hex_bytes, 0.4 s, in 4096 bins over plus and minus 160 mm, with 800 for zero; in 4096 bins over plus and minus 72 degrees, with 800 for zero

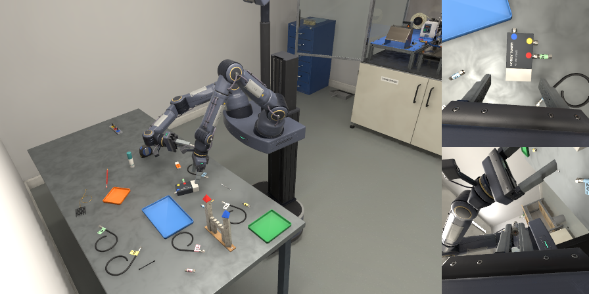R -237 887 1390, 94 5 -35, 6 95 30, 11. L -203 985 1262, -29 95 -8, -24 1 97, 87. Base. Camera 1070, -4 55 84, 100 8 0

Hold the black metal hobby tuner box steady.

7FE8017FD800800800FFF83585380A8018127C836B800800800
